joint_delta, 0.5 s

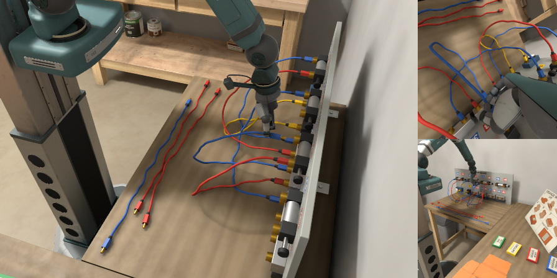R joints 2 50 92 24 -101, 640 -52 200, 29 -60 -75, 1 78 -62, 0, tips 17 38 106, 19 54 108, 7 46 63. Torso joints 862. Base. Camera 694 -741 874, -21 67 -71, 95 30 0

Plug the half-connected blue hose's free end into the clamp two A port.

R500514474509497500t503517489i503484489m500500499 B500500500
